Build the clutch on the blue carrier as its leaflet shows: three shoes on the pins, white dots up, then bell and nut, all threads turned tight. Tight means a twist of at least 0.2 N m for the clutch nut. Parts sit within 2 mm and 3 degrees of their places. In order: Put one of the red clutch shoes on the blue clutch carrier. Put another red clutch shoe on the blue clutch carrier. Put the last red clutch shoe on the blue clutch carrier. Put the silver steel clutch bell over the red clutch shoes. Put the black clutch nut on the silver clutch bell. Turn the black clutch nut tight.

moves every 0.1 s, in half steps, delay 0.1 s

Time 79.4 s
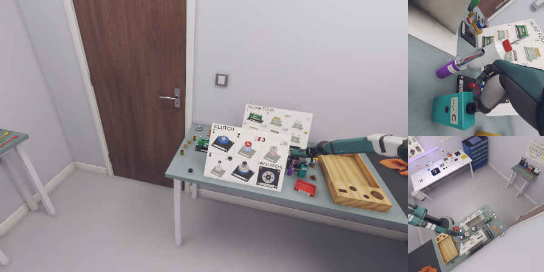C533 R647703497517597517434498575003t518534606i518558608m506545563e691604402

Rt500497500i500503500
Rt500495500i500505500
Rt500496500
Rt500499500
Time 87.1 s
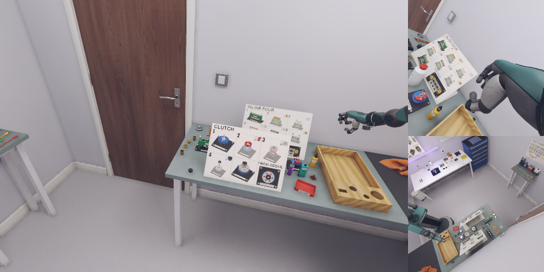C533 R679629483491593535475464590016t517525606i517569607m506544574e713536373

R498498498 B500500550
R498500500 B501500559
B501500567
R498500498 B500500573
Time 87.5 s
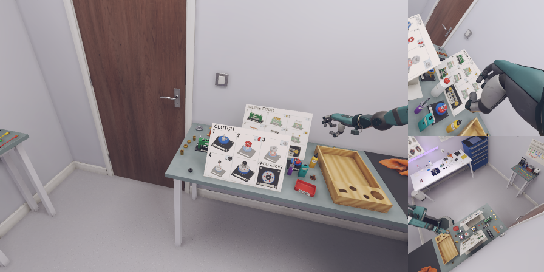C533 R647629470484593533459464584016t517525606i517569607m506544574e701536368

R498498498500500500500 B500500574
B501500574
B501500571
B501500566
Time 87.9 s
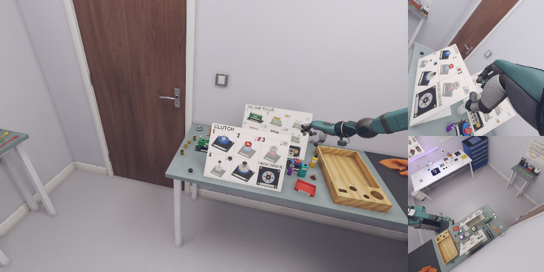C533 R618629449478593529443464574016t517525606i517569607m506544574e693536361

B502500558
B502500548
R501500503 B501500537
B501500524
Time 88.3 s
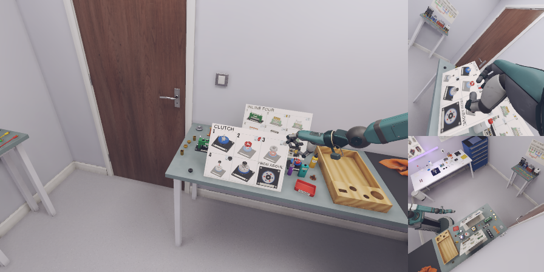C533 R596629428474593525432464563016t517525606i517569607m506544574e684536353

B501500510
R501500503 B504500500
R501502503 B510499495
R499502502 B518499494
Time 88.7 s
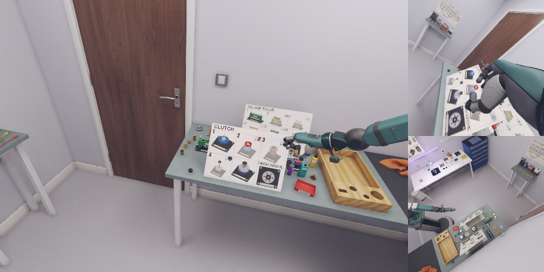C533 R594629428473593525431463562016t517525606i517569607m506544574e681536353

B525500495
B532500495
B539500492
B546500489
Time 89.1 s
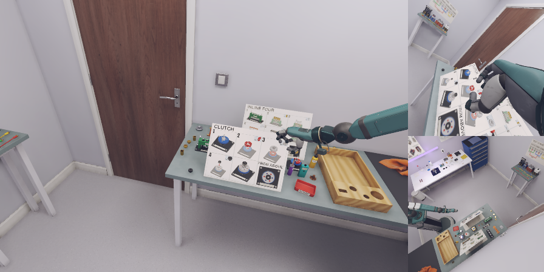C533 R588629438474593526433464565016t517525606i517569607m506544574e675536359

B551500487
B556500483
B561500480
B564500478
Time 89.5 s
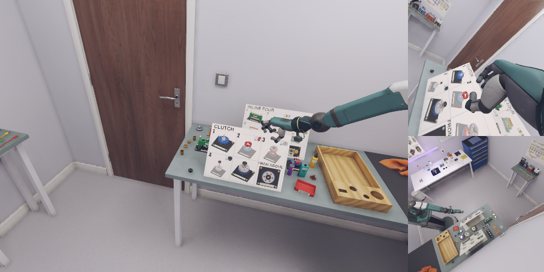C533 R574629461476593527438464569016t517525606i517569607m506544574e653536378

R500502504 B567500476
B569500473
B570499471
B571499470
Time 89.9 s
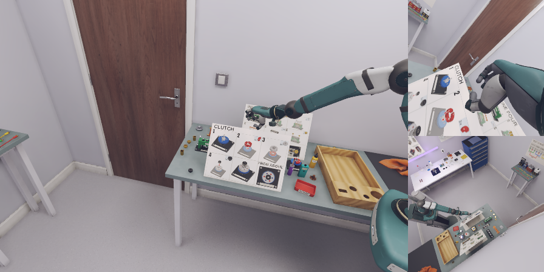C533 R561629490478593529444464574016t517525606i517569607m506544574e633536400

B571499471
B569499471
B567499471
B564499473
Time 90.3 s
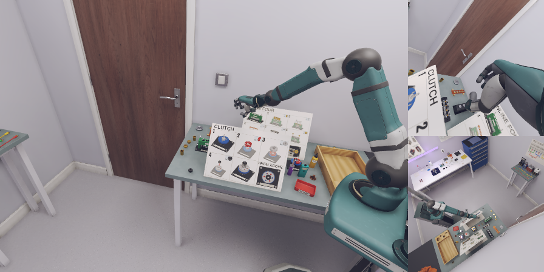C533 R552629516481593531449464578016t517525606i517569607m506544574e619536418

B560499474
B555499476
B551499478
B546500481
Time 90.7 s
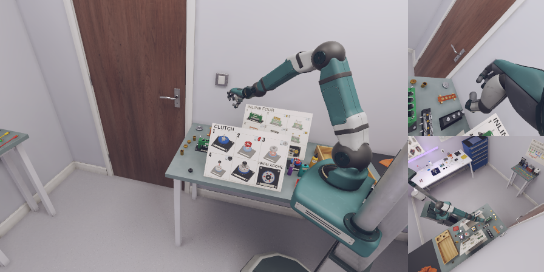C533 R545629544483593532456464582016t517525606i517569607m506544574e602536444

B539500484
R498498498 B532500485
B525500488
R503498496 B518500492
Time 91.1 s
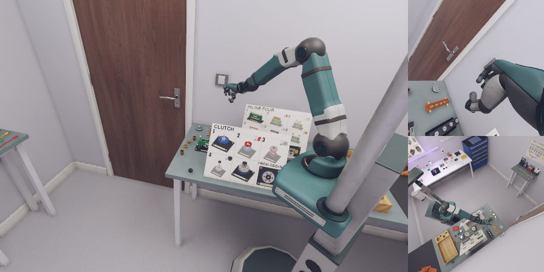C533 R541629559485593533460464584016t517525606i517569607m506544574e595536457

B510500495
hold
hold
hold
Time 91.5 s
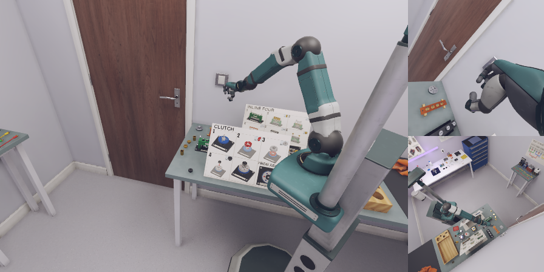C533 R541629562485593533460464584016t517525606i517569607m506544574e593536459

hold
R503514494496492485500
R507528485494484473500
R509534481493480468500
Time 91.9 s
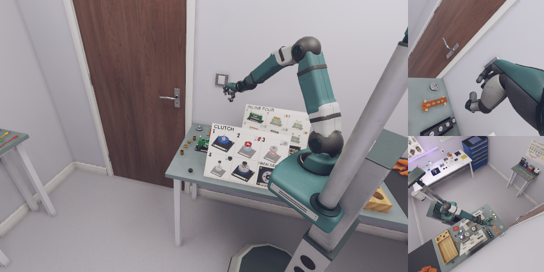C533 R542631561490595531454468583016t517525606i517569607m506544574e593536459

R509534481493480468500
R507534481493478470500
R507532483493478470500
R507530483490478472500
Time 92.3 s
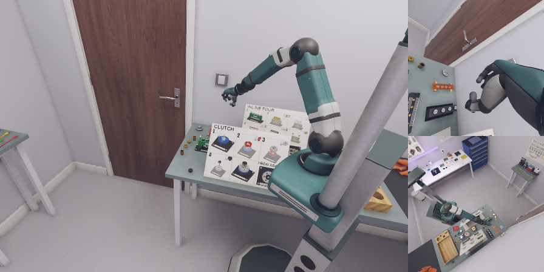C533 R545639556508596526436485575016t517525606i517569607m506544574e592538460

R507528485490476472500
R507526485492476472500
R506526487492476474500
R506524489490474474500
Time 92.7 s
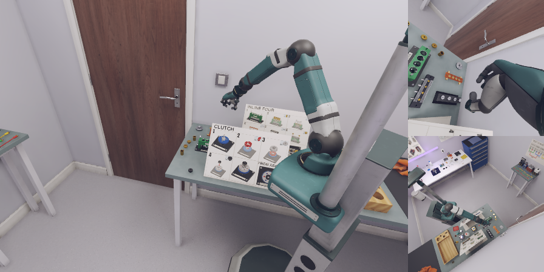C533 R547645553524594523422504563016t517525606i517569607m506544574e591540462

R504522488490474474500
R504520488490474476500
R504520488489472478500
R504520490489472478500
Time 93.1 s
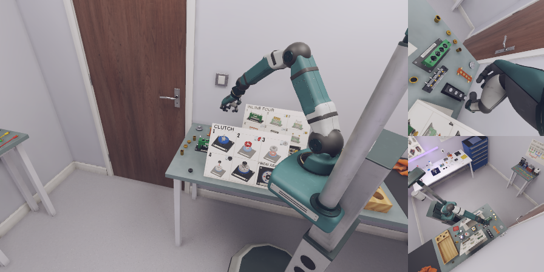C533 R549650550538590523413526542016t517525606i517569607m506544574e588543465

R504520490489472478500
R504518490487470480500
R504516490487470480500
R503516492487470482500
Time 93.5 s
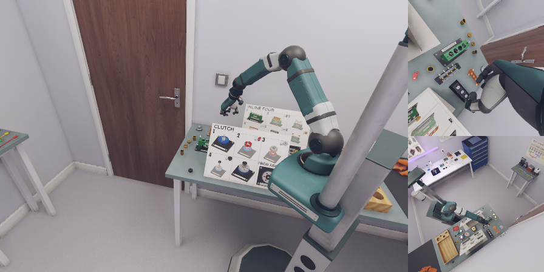C533 R550654548545586524411541522016t517525606i517569607m506544574e586546468

R504518490486470484500
R504516490486470484500
R506516491486470486500
R505516493486470486500
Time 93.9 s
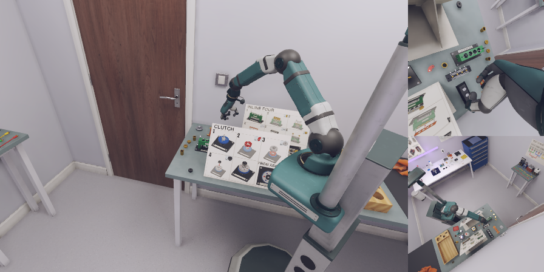C533 R551657546551582527415553497016t517525606i517569607m506544574e584550471

R505518493484468485500
R504518490484468487500
R504518490484470489500
R506518489484470489500
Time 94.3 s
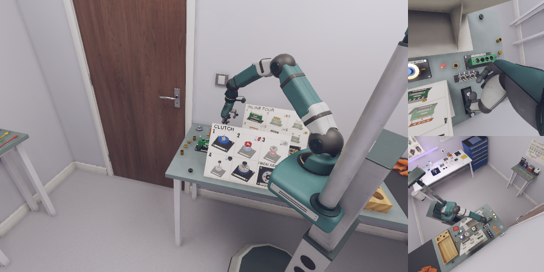C533 R552662544552580530427560467016t517525606i517569607m506544574e581557475

R506518491483468491500
R504520490483468491500
R504522488481468493500
R504522488481468493500
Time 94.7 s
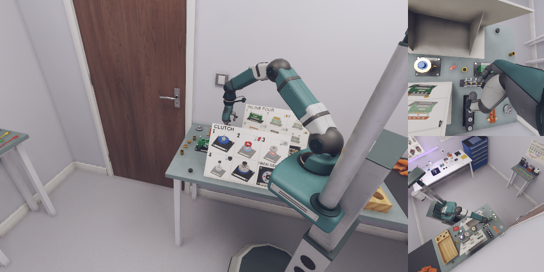C533 R553666542550581532442558443016t517525606i517569607m506544574e579563478

R506522487481470495500
R506522487481470495500
R506524487478470496500
R507526485478470496500
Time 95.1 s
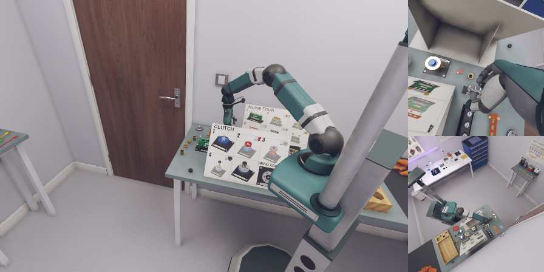C533 R554671539545584531460550423016t517525606i517569607m506544574e577569480

R507528485478470498500
R507528485478470498500
R507528483478470500500
R509530483476472500500
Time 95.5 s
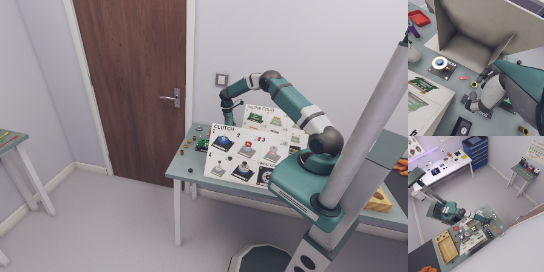C533 R555677536540588527478538410016t517525606i517569607m506544574e575575482

R509532481475472502500
R509536481475472502500
R510536479475474504500
R510540477475474504500
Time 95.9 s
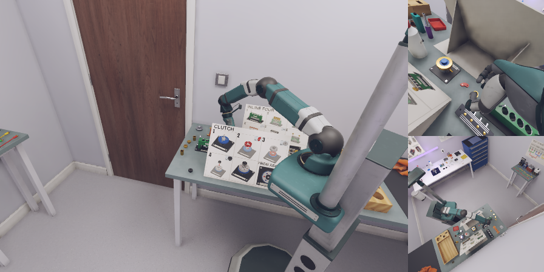C533 R557684532534593518498520402016t517525606i517569607m506544574e574583485

R510542477475474506500
R512544476473476506500
R512542476475478506500
R509526485485486506500
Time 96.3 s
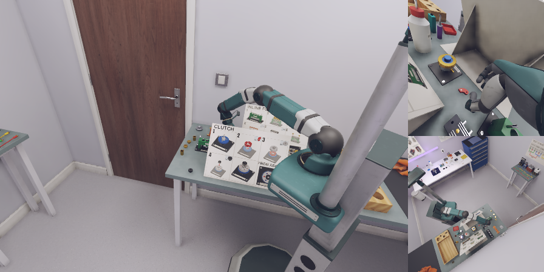C533 R560695525526596503518498402016t517525606i517569607m506544574e573596487

R503508494
hold
hold
hold
hold
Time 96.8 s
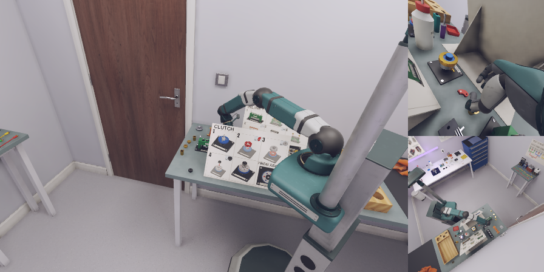C533 R560696525525597502520496402016t517525606i517569607m506544574e573596487

R500500502
hold
hold
hold
R512522502495492507500
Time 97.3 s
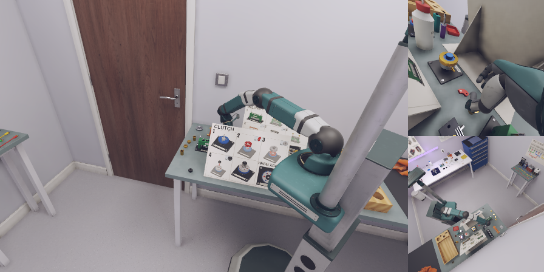C533 R560696525525597502520497402016t517525606i517569607m506544574e573597487

R524546502491486517500
R525554496491484517500
R516552488493484515500
R509544485496488512500
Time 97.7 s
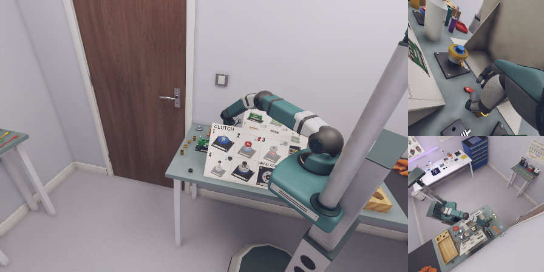C533 R564705524515599498530493405016t517525606i517569607m506544574e576601489

R504534490497492506500
R503526496497496504500
R500518500
R500510500
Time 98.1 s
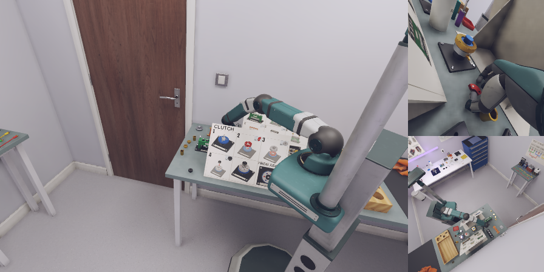C533 R564712523511599496536493407016t517525606i517569607m506544574e576605489

hold
Rt500499501
hold
Rt500504501i500495500
hold
Ri501495500
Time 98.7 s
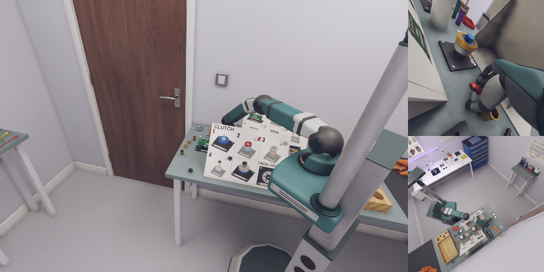C533 R564713523511599497536493407015t517526606i517568607m506544574e576606489

Rt501502500i501495500
Rt501502500i501495500
Rt500498500i500495500
Rt500496500i500495500
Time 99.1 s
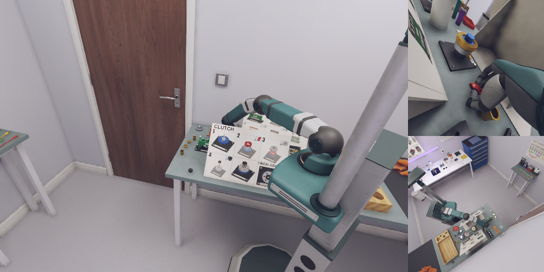C533 R564713523511599497536493407007t518530606i518561608m506544574e576606489

Ri500495500
Ri501495500
Ri501495500
Ri501495500
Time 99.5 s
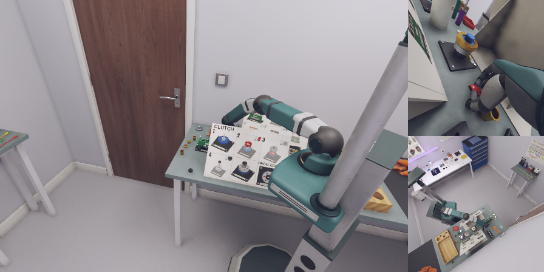C533 R564713523511599497536493407007t517527605i519555608m506544574e576606489

Rt500502500i500498498m500500499
Rt500506499i500496497m500500497
Rt501509498i501494496
R500498500m500500497
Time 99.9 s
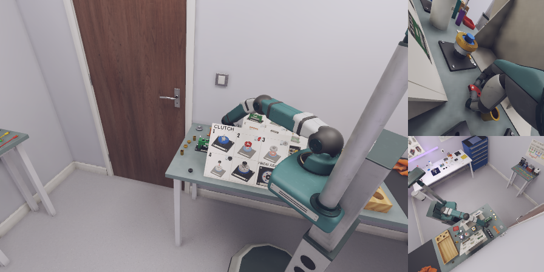C533 R564713523511599497536493407005t518528606i519553608m507544573e576606489

R500490498t500505497i502492494m500500497
R500482498i502491494m500500497
R500472500m500500497
R500474500
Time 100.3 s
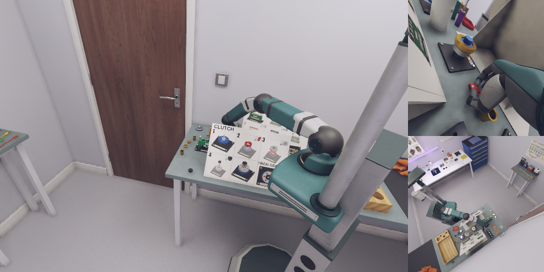C533 R564711522511599497536493407003t519532607i519555609m507544569e576604489

R500488500m500500497
hold
R500500500m500500497
hold
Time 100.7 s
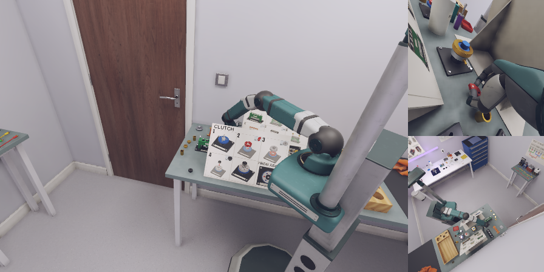C533 R564708523511599497536493407003t519532607i519555609m507544565e576601489

R506490503505506497500
R517476507515518494500m500501498
R525468508521526493500
R527466509522528491500
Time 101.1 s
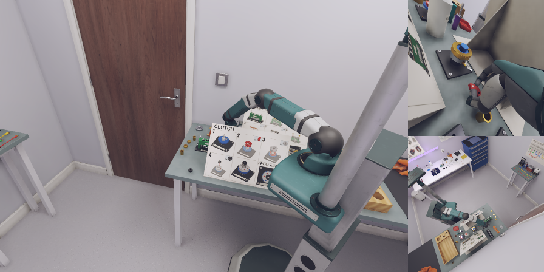C533 R566705523513599501530497405003t519532607i519555609m507544563e577596489

R523468508522528491500
R521472510521528493500
R523474508521528493500
R523474506519530493500
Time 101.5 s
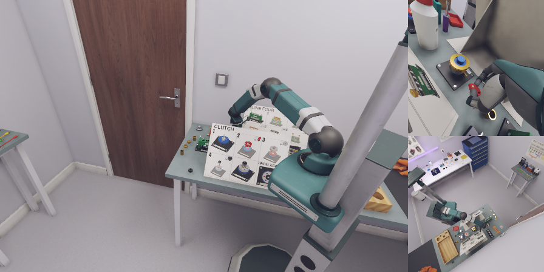C533 R572699526520597514509513401003t519532607i519555609m507545562e581583488

R521474506519530493500
R519476507519530495500
R519478505519530495500
R519478505519530495500t498504496
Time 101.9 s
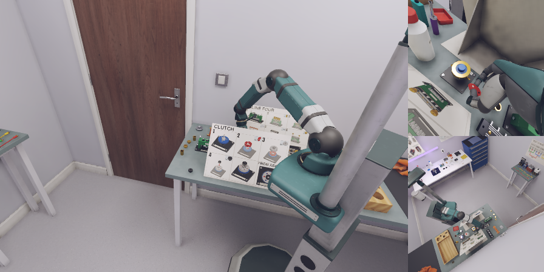C533 R577692528530592524485530406003t519532607i519555609m507545562e586571486

R517478505519530497500
R517480505519530497500
R517480505517532497500
R518482503516532499500
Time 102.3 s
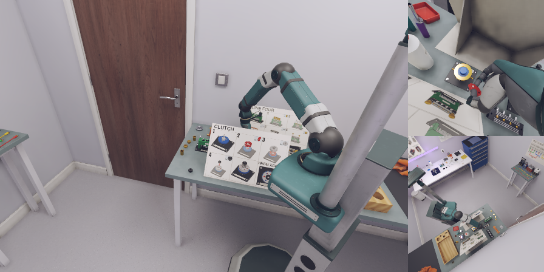C533 R581688529538588529467542415003t518532607i519556609m507545562e588566484

R518482503516532499500
R518482503516532499500
R518484503516532501500
R518484503516532501500
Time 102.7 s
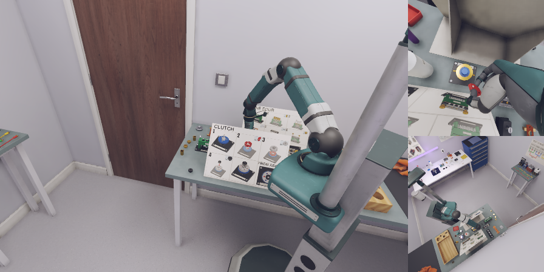C533 R586684530547583529447553434003t518532607i519556609m507545562e593558481

R518484503516532501500
R518484503516532503500
R516484503516532503500
R516484503516534503500
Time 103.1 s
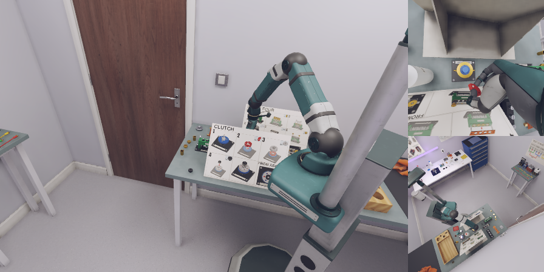C533 R589681530552581527434559453003t518532607i519556609m507545562e595554478

R516486501515534505500
R518486501515532505500
R518486501513532504500
R516486503513532506500
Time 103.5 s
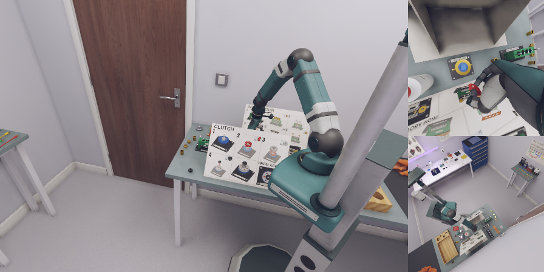C533 R593677531556580523423560479003t518532607i519556609m507545562e599549475

R516486503515532507500
R516486501515532507500
R516486499515532509500
R518488501513532508500
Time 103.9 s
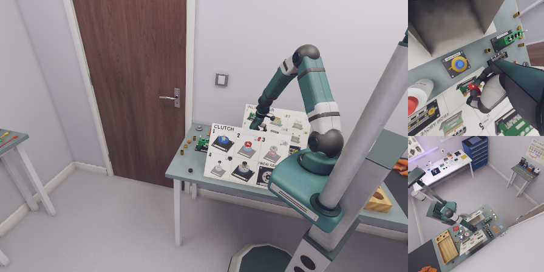C533 R597674531557580517418557505003t518532607i519556609m507545562e602545472

R518488501513532508500
R518488501513532510500
R518486501514532511500
R518486501514532511500t497504496i501491495
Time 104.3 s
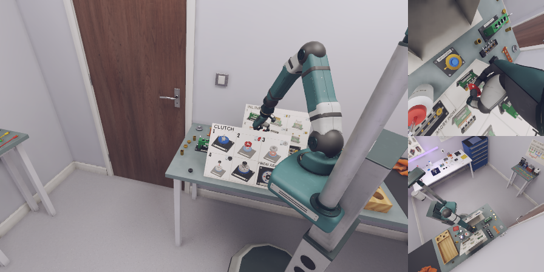C533 R601672531555583511419550531003t518532607i519556609m507545562e605541469

R518486501514532512500
R520488499512532512500
R520488499512532512500
R520486501514530512500
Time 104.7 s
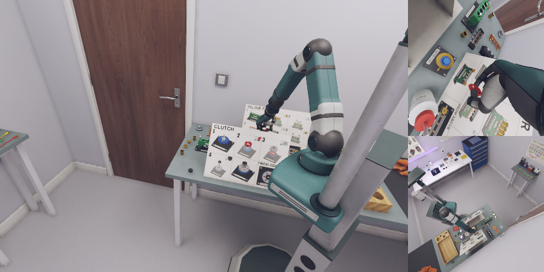C533 R605669531549587507427537558003t517532607i518556609m507545562e609537465

R520486501514530512500
R520486499514530514500
R520486499514530514500
R522486502514530514500
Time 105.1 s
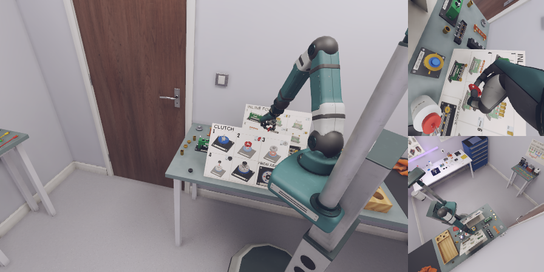C533 R608666531542591506438524575003t517532607i518556609m507545562e611535462

R522486502514530514500
R524486500516528515500
R524484500515528517500
R524484502515528517500
